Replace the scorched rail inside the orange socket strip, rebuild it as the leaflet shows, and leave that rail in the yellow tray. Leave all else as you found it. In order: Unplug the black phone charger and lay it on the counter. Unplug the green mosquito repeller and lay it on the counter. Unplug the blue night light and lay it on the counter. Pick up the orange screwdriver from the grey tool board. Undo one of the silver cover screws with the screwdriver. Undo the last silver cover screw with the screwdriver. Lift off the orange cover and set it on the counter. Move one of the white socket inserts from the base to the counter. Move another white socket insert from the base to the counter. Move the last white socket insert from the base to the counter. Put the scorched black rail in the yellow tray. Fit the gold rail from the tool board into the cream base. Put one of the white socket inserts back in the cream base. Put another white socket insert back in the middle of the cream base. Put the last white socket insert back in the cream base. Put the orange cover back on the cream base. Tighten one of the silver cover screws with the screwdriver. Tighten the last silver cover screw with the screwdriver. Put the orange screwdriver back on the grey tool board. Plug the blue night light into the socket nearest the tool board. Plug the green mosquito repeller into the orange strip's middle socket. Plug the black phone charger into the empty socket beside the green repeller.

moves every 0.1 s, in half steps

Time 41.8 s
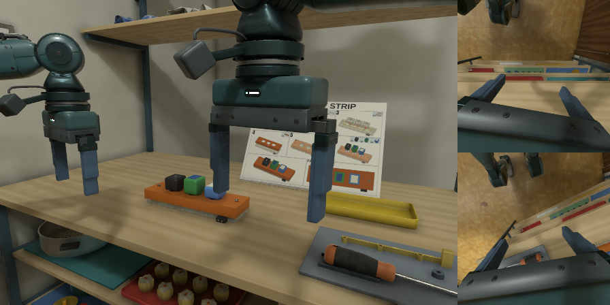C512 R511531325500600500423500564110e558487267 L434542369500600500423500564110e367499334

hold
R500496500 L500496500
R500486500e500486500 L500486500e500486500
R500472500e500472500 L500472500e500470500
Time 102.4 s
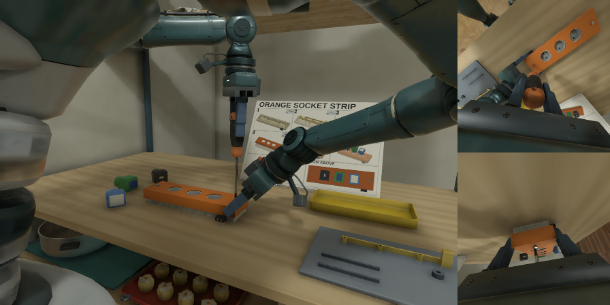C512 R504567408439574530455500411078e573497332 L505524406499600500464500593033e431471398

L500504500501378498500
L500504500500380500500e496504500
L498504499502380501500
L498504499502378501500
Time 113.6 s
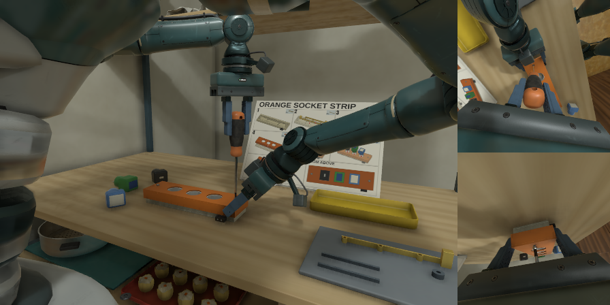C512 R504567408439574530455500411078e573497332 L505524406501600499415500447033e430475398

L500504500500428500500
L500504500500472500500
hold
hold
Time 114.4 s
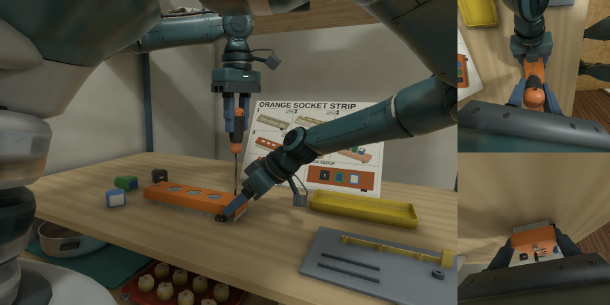C512 R504567408439574530455500411078e573497332 L505521406501600499429500429033e430474398

L478470511500550500500
L467484517500590500500
L459496520500612500500
L454500522502616501500e455492516
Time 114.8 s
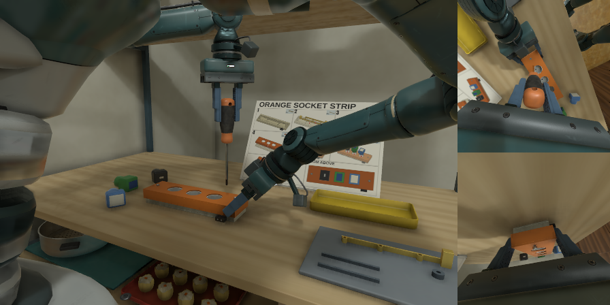C512 R504567408439574530455500411078e573497332 L499516409501600500402501478033e424472401

L451502523502618501500e453492515
L451502523500618500500e453494513
L453502524500618500500
L453502524502620501500
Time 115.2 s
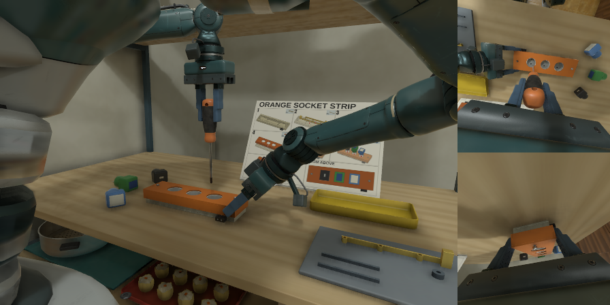C512 R504567408439574530455500411078e573497332 L488517415501600500420501560033e413471404

L453500524502618501500
L451500523502618501500
L451500523502618501500e455494505
L451502523501620503500e455490503
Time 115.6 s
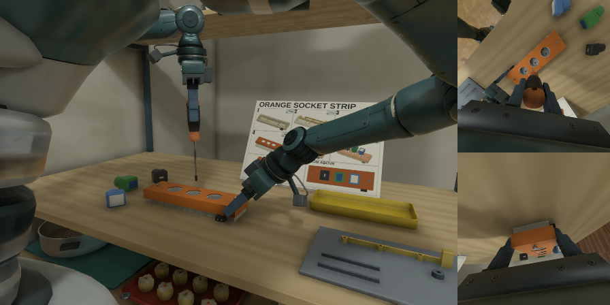C512 R504567408439574530455500411078e573497332 L478517420502600501494499600033e403471405

L453502524501620503500e458490502
Re501496503 L453502524501620503500
L453500524501618503500
L451498523500618500500
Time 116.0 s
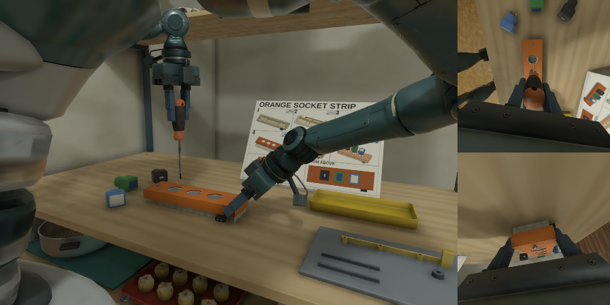C512 R504567408439574530455500411078e573497332 L468517425501600501573499568033e395469405

L451502523499618502500
L453502524501618503500
L456504523501618503500
L457506519500612500500
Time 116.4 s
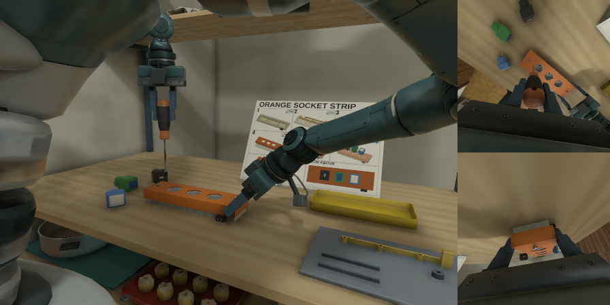C512 R504567408439574530455500411078e573497332 L458518430500600501599500489033e387470405

L469516513500578500500e474500496
L482524508500540500500
R500500500 L494516504
L497506501500504500500
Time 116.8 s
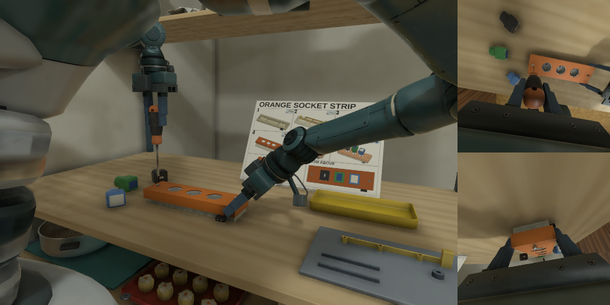C512 R504567408439574530455500411078e573497332 L454522432501600501588500453033e383470404

hold
L500500500
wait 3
L498500499
L496502498
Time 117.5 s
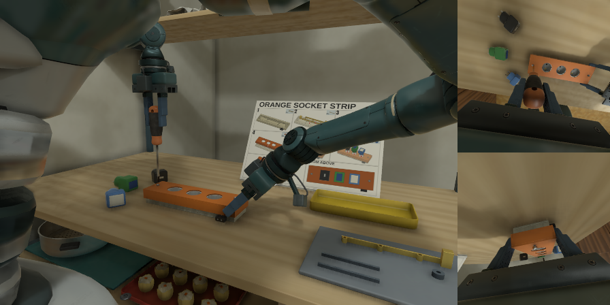C512 R504567408439574530455500411078e573497332 L453522432501600501588500452033e383470404

L498506499
L500508500
L500512500
L500514500500494500500
